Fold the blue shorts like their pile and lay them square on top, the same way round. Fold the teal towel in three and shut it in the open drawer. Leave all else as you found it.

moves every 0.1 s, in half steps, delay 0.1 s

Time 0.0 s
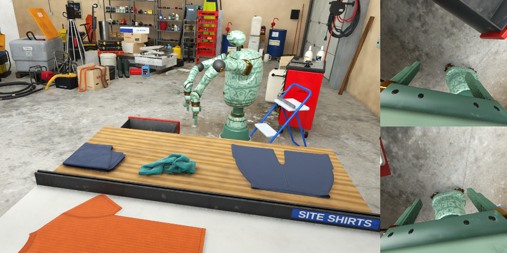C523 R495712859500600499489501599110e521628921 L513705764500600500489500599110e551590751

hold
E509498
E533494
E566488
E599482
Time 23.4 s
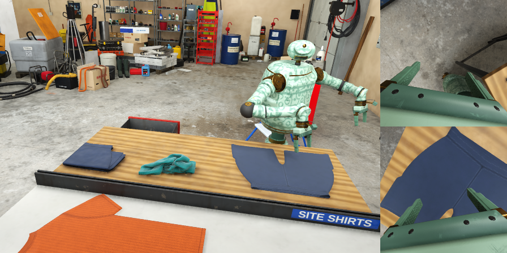C523 R664674602515597479420500440110e585628629 L801674704515597480420500440110e798627787

hold
R504504489500506500496 L481504487502506500496
R509508474498512500489 L462508471504512501489
R514514458496518499500 L440514453507518503500
R518516447496522499494 L427518443507522503494
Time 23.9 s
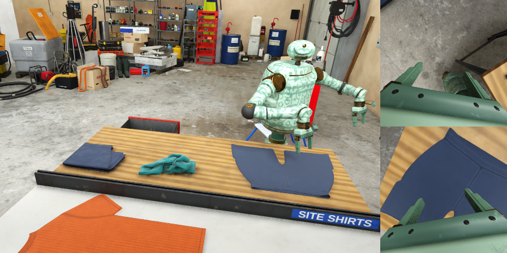C523 R666675599514596477417499445099e587630629 L795675700514597481417501445099e798631783

R520518445496524499500 L418520439507524503500
R520518445496524499493 L418518439509524502493
R520518445496526499500 L418518439509524502500e485540405
R520518445496526499493 L418518439507524503493e477536407
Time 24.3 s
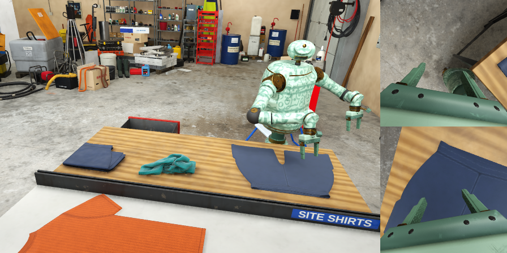C523 R669679588511596473409499458086e595635626 L781679689510598484409502458086e797640765

R518518445496524499500 L421520440507524503500e474530409
R520516445494524499493 L421518440507526503493e469524408
R518518445494524499500 L421518440507526503500e464520411
R520516445496526499493 L419518441507524503493e458518413
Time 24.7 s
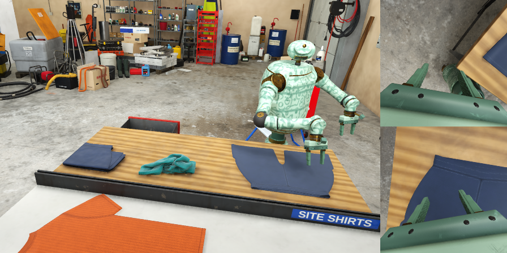C523 R674683575505595469403498478072e605640624 L762683674505599489402503478072e792647745

R518518445495526497500 L419518441507524503500e453516416
R518518445494524499494 L421518440507524503494e445514419
R520516445494524499500 L421518440507524503500e439512420
R520516447496524499494 L421518442507524503494e434510427
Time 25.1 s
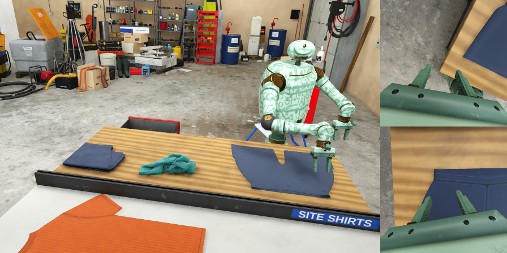C523 R678687563500594466400498496059e616643622 L745687661502600494400502496059e782650727

R517516452496522499500 L428516445506522501500e436506435
R515512454494520499497 L433514450504520501497e438504443
R511510465496516499500 L447512462504516501500e449504459
R509508474496512499500 L462508473502512502500
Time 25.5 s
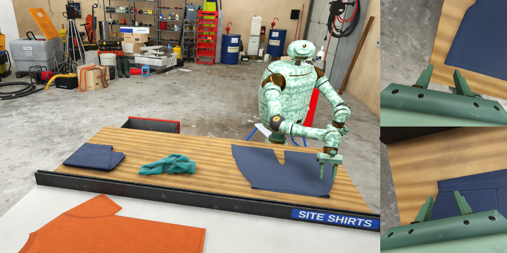C523 R682690553495593464401499512050e628643620 L730691650501600499401501512050e768651712

R505504485 L479504486500506502500
R503498495498502498500
hold
hold
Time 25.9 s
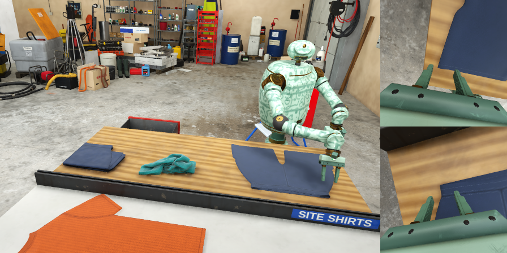C523 R683691550494593463401500516050e632642620 L726692647500600500401500516050e763651708

R498500500
hold
R500504500 L498504500500502500500
R500514500500500502500 L496514501500502502500
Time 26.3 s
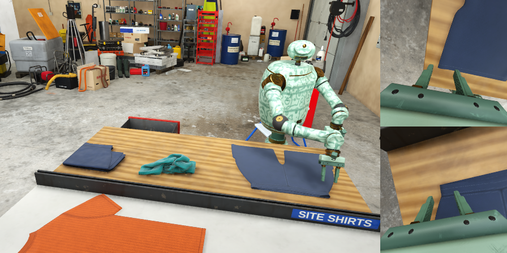C523 R682691550494593463401500516050e632642620 L726692647500600500401500516050e763651709

R502526498 L494526499501504504500
R501536496501500504500 L494536499501504504500
R501540496501500504500 L492542502501504504500
R500542498501500504500 L492542502501506504500
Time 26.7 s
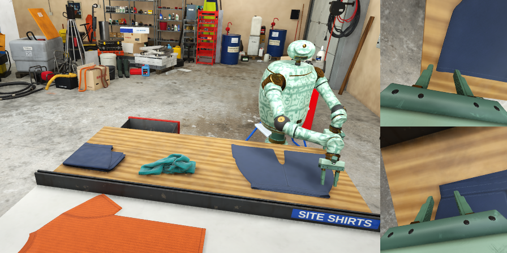C523 R683698549492593464401498516050e635643620 L725698647498600501402498519050e761654710

R498540498501500504500 L496542501
R500542500 L498544500
R500536502 L498538502
R500526502 L500528502
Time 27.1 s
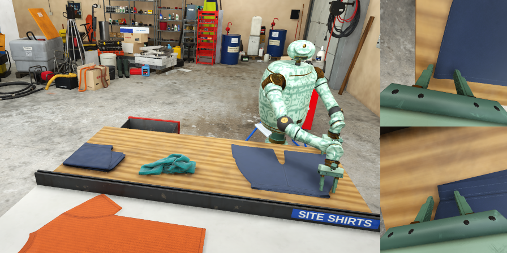C523 R683707549490593464401496516050e639644622 L724707647496600501402496521050e758658712

R498516502 L500518500
hold
hold
hold
R500506500 L500504502
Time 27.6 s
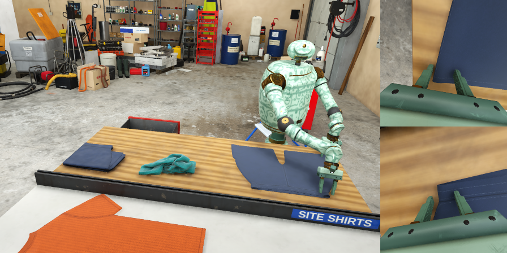C523 R683709549490593464401496516050e641645622 L724710647496600501402496521050e756659713

L500508502
L500506500
hold
hold
R498508500500500500495 L498504500500502500495
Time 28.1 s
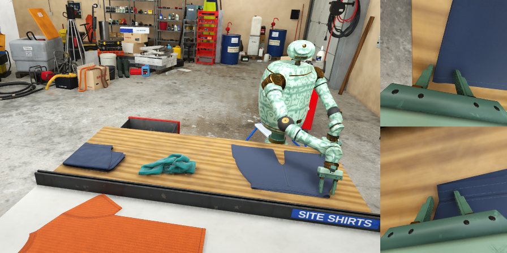C523 R683709549490593464401496516050e641645622 L724711647496600501402496521050e756659713

R496506501500500500490 L498504500500502500490
R494506501 L496504501500500500500
R494506501500502500495 L496504501500500500495
R492506502
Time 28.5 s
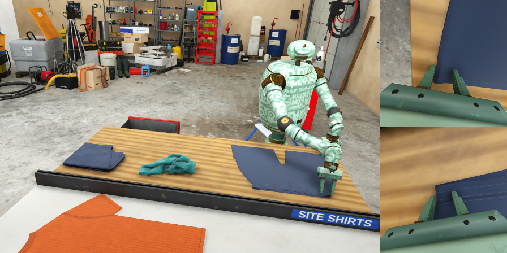C523 R682709549490593463401495516035e640645622 L723711647496600501402496521035e756659713

R494506501502500500495 L496504501500500500495
R492506502
R494506501500500500495 L496504501502500500494
R492506502 L494504501
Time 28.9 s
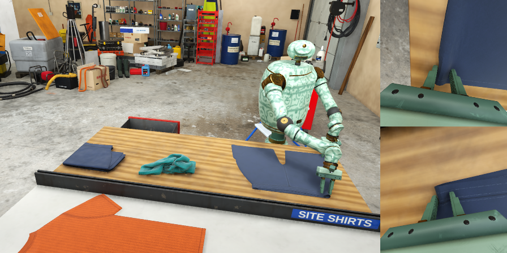C523 R681709549490593464401495516025e640645622 L723711647495600501402495522024e756659713

R494506501500500500495 L494504501500500500495
R492506502
R494506501502500500494 L496504501500500500495
R492506502 L494504501
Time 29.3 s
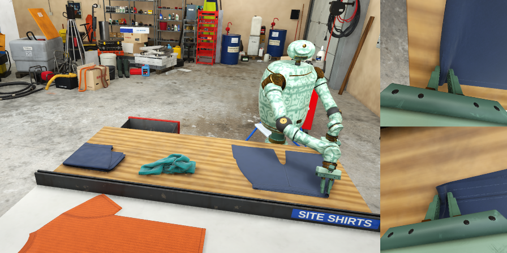C523 R681709549490592463401495516020e638646622 L722711647495600501402495521019e756659713

R492508502500500500493 L494504501500500500493
R488506502500500500493 L493504504500500500493
R488506502 L491504504502500500495
R490506500
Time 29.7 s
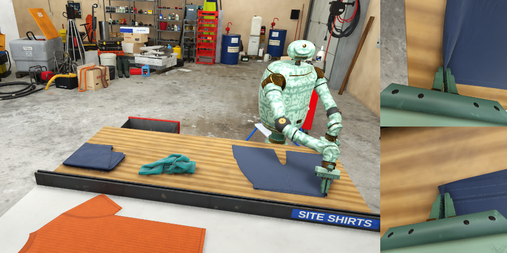C523 R680709550490592463401496516007e637646622 L721711648495600500402495521004e755660713

hold
L498504500500500500500
hold
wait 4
R494498501499502496500 L496492501500500498500
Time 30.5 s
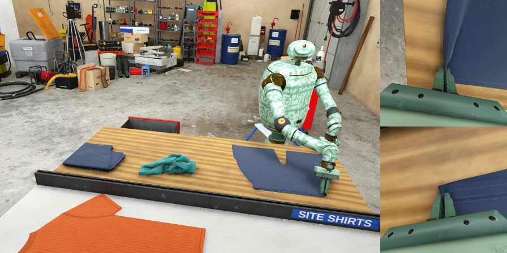C523 R679709550490593463401496516007e636646622 L721711648496600501402496521004e755660712

R494486501500502490500 L492478502499500496500
R492474502499500486500 L488464500498500492500e494492491
R493466504496500482500 L486454501498500490500e493488485
R493464504496500478500 L484450503498500490500
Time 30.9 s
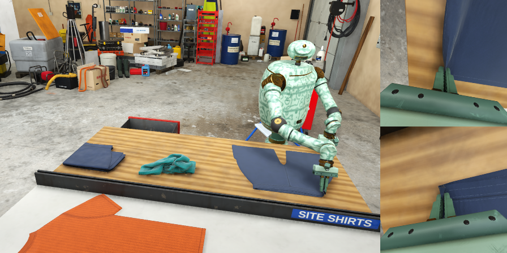C523 R678705550497593463401503516006e631647623 L719706648499600500402500521004e755659711

R492470502496500478500 L484454501498500490500
R492472500498500478500 L480456502500500490500
R490474502498500478500 L478458502500500490500
R488472502496500478500 L478458502498500488500
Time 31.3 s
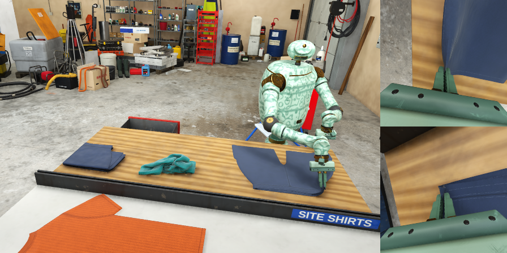C523 R676699550511591460403519516006e620646624 L715696648507600499403507521004e754655707

R488474502496500478500 L474460503498500488500
R488476502496500478500 L473460505498500490500e503452465
R486480503498500478500 L472462504498500490500e503448463
R484482503498500478500 L470464504498500490500e496444462
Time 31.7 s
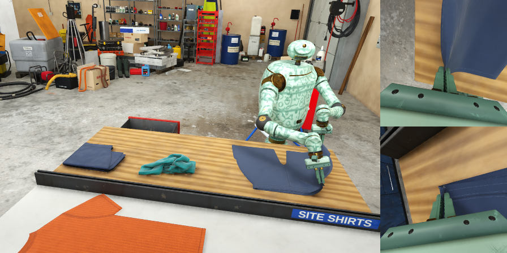C523 R674694551524588458407533515006e610646626 L711689649514599497403514521004e754648701

R482484504496500478500 L466468505498500490500e490442461
R484486501496500478500 L467470507498500490500
R484492503498500482500 L471476506498500490500
R488494502497500486490 L476482505
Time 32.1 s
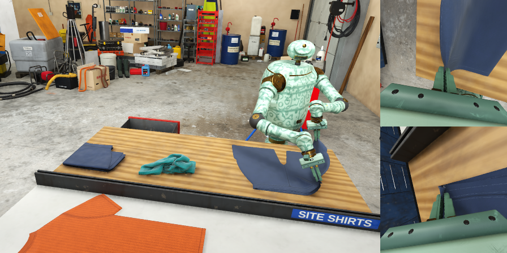C523 R670691551539581456414549514006e601644629 L703681650522597495405523521004e752636693

R490496502498500490500 L480486504499500496500
R494498501499500494500
L498496500500500498500
hold
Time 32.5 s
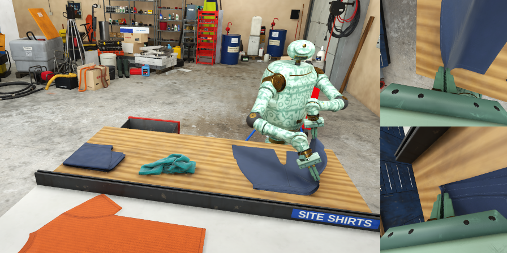C523 R669690552543578455417554514004e597644631 L700679650525597494406526521004e749632690

R500498502
hold
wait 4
B499500500
B497497500
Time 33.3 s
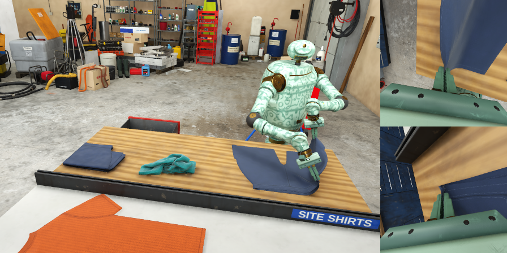C523 R669690552543578455417554514004e596644631 L700679650525597494406526521004e749632690

B493492500
B487487500
B482483500
B478479499
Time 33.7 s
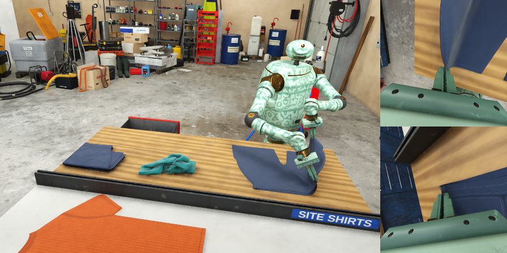C523 R665690552543578455417554514004e592644631 L696679651525597495406525521004e745632691

B475475499
L498500500 B472473500
B471471500
B469469499
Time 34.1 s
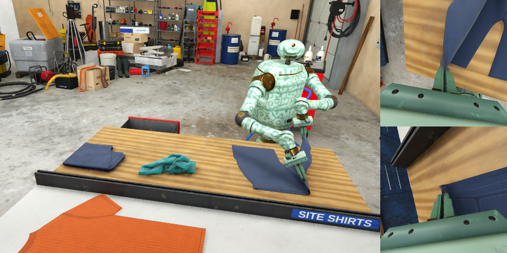C523 R650690554543578455417554514004e578644634 L682679653525597494406526521004e731632693

B468469499
B469470499
B470470500
B472473500
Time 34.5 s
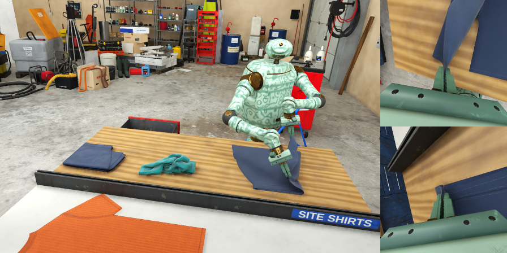C523 R634690557543578455417554514004e560644637 L665679656525597494406526521004e712632696

B475476500
B479479499
B483483499
B488488500
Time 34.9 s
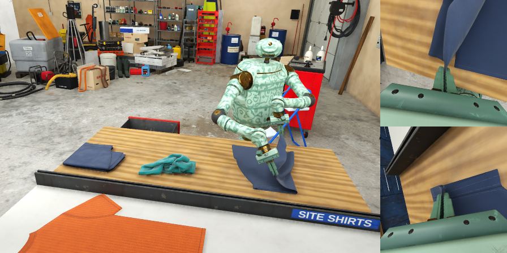C523 R616690560543578455417554514004e545644639 L648679658525597494406526521004e697632698

B493493500
hold
hold
hold
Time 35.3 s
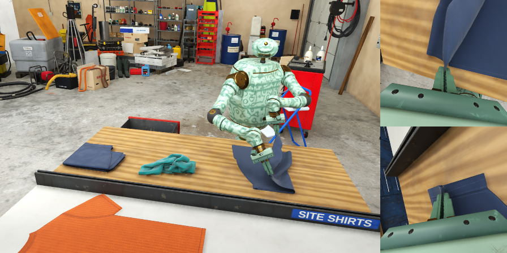C523 R611690561543578455417554514004e540644640 L643679659525597494406526521004e692632699

hold
hold
hold
hold
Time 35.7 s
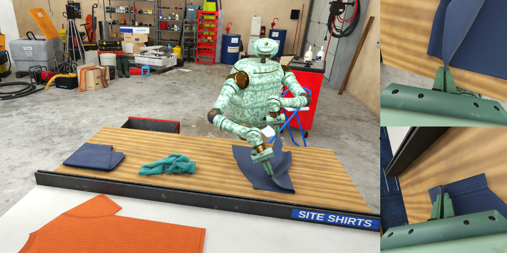C523 R612690561543578455417554514004e540644640 L644679659525597494406526521004e693632699

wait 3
B499499500
R504498501
R506498501 B498498500
R510498498 B497497500
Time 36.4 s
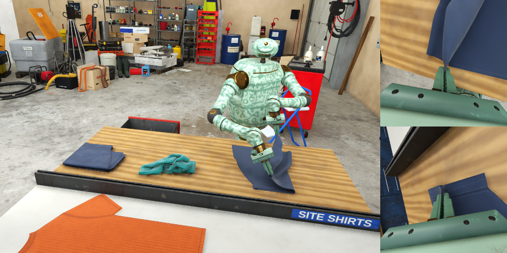C523 R612690561543578455417554514004e540644640 L643679659525597494406526521004e692632699

R512498498 B495495500
R514498499 B494494500
R516500499 B493493500
R520500498 B492493500
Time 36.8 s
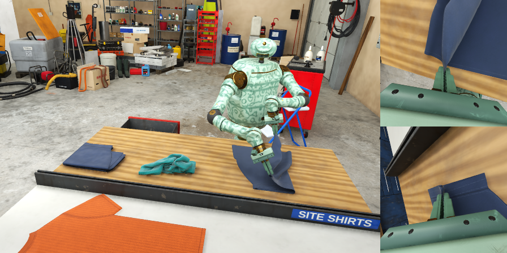C523 R612690561543578455417554514004e539645640 L640679660525597494406526521004e690632699

R524498497 B492492500
R528498496 B491491500
R528498496 B490490500
R528498496 B489489500
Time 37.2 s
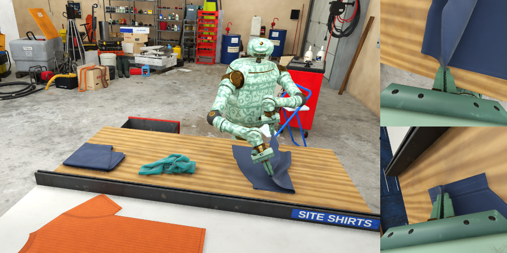C523 R612690560543578455417554514004e539646639 L635679660525597494406526521004e685632700

R530498496 B489489500
R532498496 B488488500
R532500496 B488488500
R534498497 B488488500
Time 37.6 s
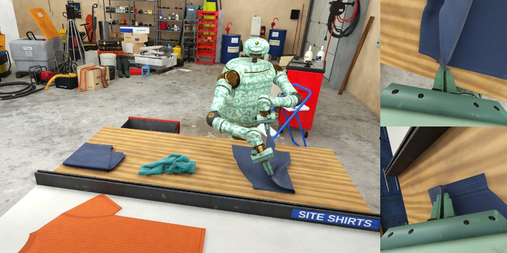C523 R612690561543578455417554514004e538648639 L628679661525597494406526521004e678632701

R532498496 B488488500
R532498496 B488488500
R532500496 B488488500
R532498496 B488489500
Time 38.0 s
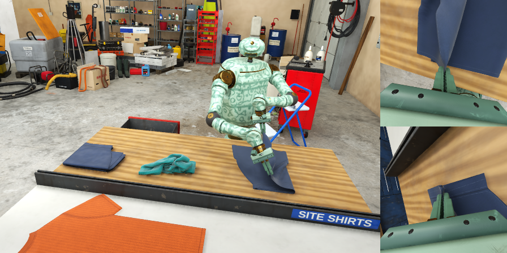C523 R611690561543578455417554514004e538649638 L621679663525597494406526521004e671632702

R532498497 B489489500
R530498496 B490489500
R528498496 B490490500
R524498495 B490491500
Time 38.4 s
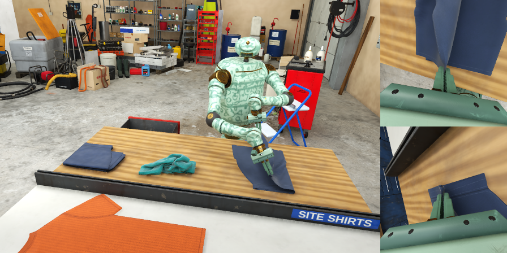C523 R611690560543578455417554515004e538649638 L615679663525597494406526521004e664632703

R522498499 B491492499
R522498499 B492492500
R518500498 B494493500
R514500497 B495494500
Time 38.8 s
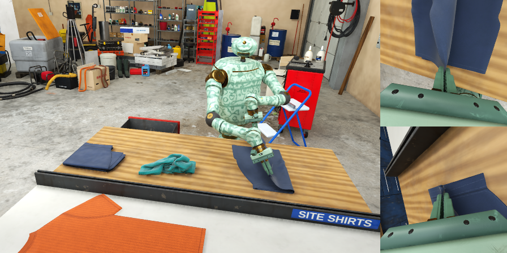C523 R611690561543578455417554514004e537649639 L610679664525597494406526521004e659632704

R514498497 B495496500
R510496500 B496497500
R506496501 B498498500
hold
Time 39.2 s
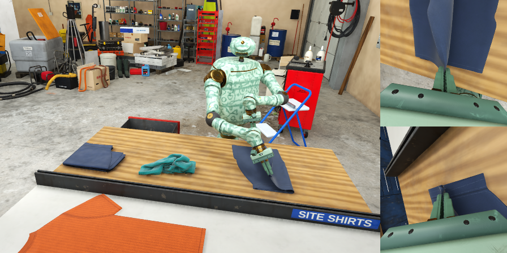C523 R611690561543578455417554515004e537648639 L607679665525597494406526521004e656632704

hold
hold
hold
hold
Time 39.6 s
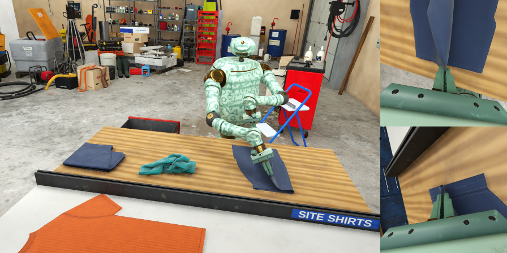C523 R611690561543578455417554515004e538648639 L607679665525597494406526521004e656632704

hold
hold
R504498501 L504498501 B499499500
R510498500 L510498500 B497497500
R516498499 L514498499 B495494500
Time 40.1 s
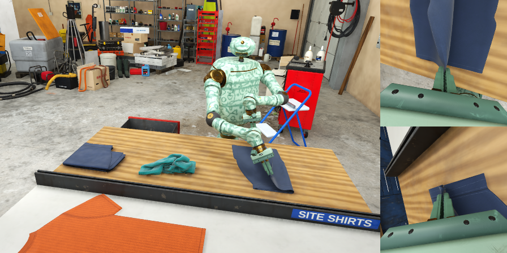C523 R611690561543578455417554515004e538648639 L608679665525597494406526521004e656632704

R518498498 L518500498 B493492500
R522498496 L522500498 B491491501
R526498497 L526498497 B490490501
R528496498 L528498498 B490490501
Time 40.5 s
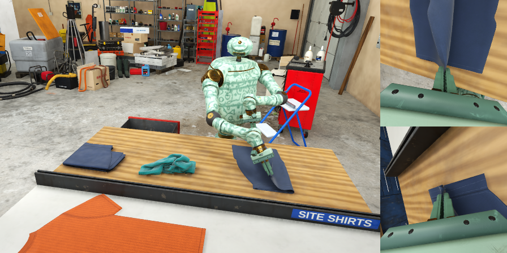C523 R612691560543578455417554515004e538647639 L607679665525597494406526521004e655632706

R528498496 L530498498 B490489500
R528500496 L530500496 B490489500
R526498497 L526498497 B490490500
R524498497 L524498497 B491491501
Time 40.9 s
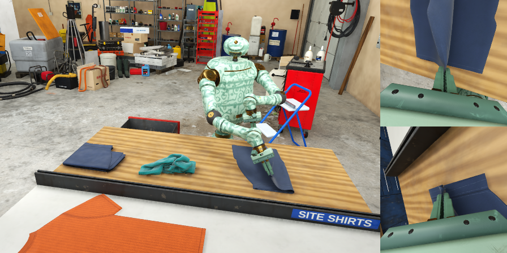C523 R612690560543578455417554514004e539646639 L608679664525597494406526521004e654632709

R522498500 L522498500e512508510 B492492501
R516500499 L518500498 B494493500
R512498498 L510500500 B495495500
R506498499 L506498499
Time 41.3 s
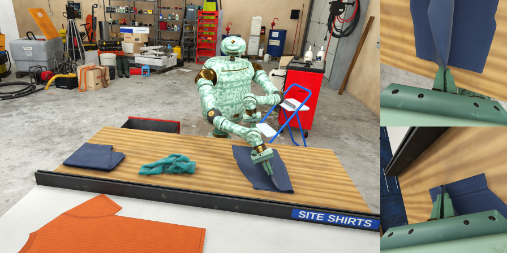C523 R611690560543578455417554514004e539644639 L607679665525597494406526521004e652634711

R502498502
hold
hold
hold
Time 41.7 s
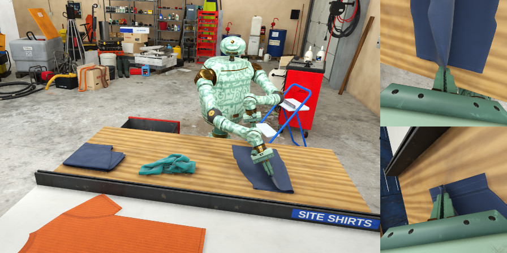C523 R612690561543578455417554514004e539643640 L608679665525597494406526521004e651634712

hold
hold
hold
hold
R494502501 L491508504500500498500
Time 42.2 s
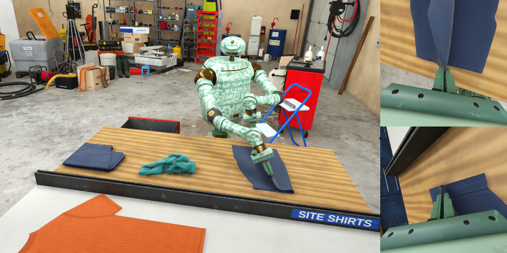C523 R612690560543578455417554514004e539643640 L608679665525597494406526521004e651634712

R490508502500500498500 L481518506499498496500
R484514503499500496500 L473528506499496496500
R480516504499500494500 L465536507499496496500
R481518506499498494500 L463540509499496494500
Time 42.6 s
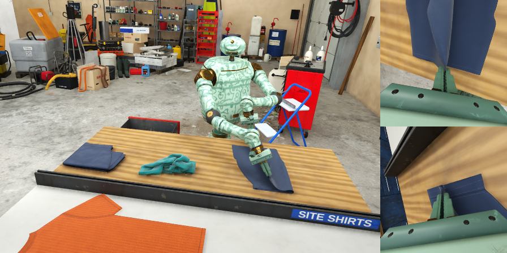C523 R609693561544577455418555514004e537645640 L603684665527596495406528519004e648635711

R483520506 L463540509499496494500
R480520504499500496500 L465540509499496494500e460528502
R482520504497500495500 L465542507499496494500
R483522506 L465542507499494494500
